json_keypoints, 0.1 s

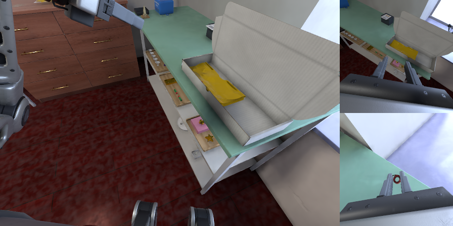R 630 -573 66, 74 -20 -64, -26 -97 0, 20. L 462 132 296, 63 -53 -57, -65 -76 0, 46. Base. Camera 116 8 405, 63 7 -77, 10 -99 0
{"right": {"points": [540.8, -549.1, 143.0, 634.8, -553.8, 66.0, 624.5, -592.3, 66.1]}, "left": {"points": [386.8, 195.2, 365.2, 440.8, 106.7, 296.4, 483.3, 157.0, 296.5]}, "base": [0.0, 0.0, 0.000]}

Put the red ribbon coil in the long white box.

{"right": {"points": [527.2, -546.0, 191.1, 620.8, -552.0, 114.1, 611.6, -586.9, 114.1]}, "left": {"points": [387.0, 195.2, 365.1, 441.0, 106.7, 296.3, 483.5, 157.0, 296.4]}, "base": [-0.2, 0.0, 0.000]}
